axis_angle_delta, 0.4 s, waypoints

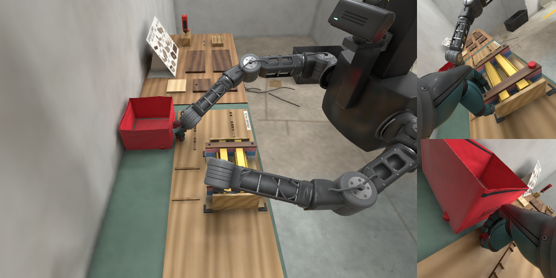R 702 -314 808, 0 0 -100, 26 -97 0, 14, tips 15 33 124, 24 62 125, 6 62 125, -10 40 64. L 635 115 968, 0 0 -100, 24 97 -1, 36, tips 15 -21 124, 24 -72 125, 6 -73 126, -10 -41 66. Base. Camera 811 600 1698, -19 -68 -70, -96 28 -1

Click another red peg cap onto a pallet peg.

right position: -0.1 0.1 0.7; gripper: 0.0; thumb: 0.2 1.6 -0.5; index: -0.1 -0.9 -0.3; middle: -0.1 -0.7 -0.3; ring: 0.0 0.0 -0.4
left position: 0.0 0.0 0.0; gripper: 3.6; thumb: 0.0 0.1 0.0; index: 0.0 0.0 0.0; middle: 0.0 0.0 0.0; ring: 0.0 0.0 0.0
base: 0.0 0.0 0.0
